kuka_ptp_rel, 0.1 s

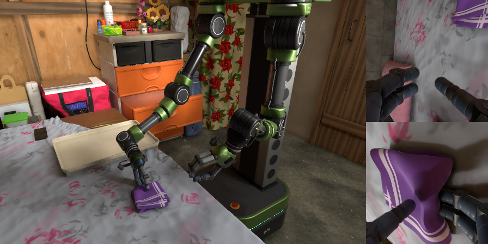R joints -6 29 38 81 -79 68, 591 30 497, 0 61 -79, 0 -79 -61, 29, tips 0 -24 146, 12 22 146, -12 22 146. L joints 23 -6 125 18 -107 -28, 517 288 691, 82 -26 -51, -53 0 -85, 20, tips 0 19 146, 12 -18 146, -12 -18 146. Torso joints 368. Base. Camera 911 847 1192, -48 -77 -41, -85 53 0

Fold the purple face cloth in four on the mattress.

R: GRIP(30.7)
L: GRIP(20.0)
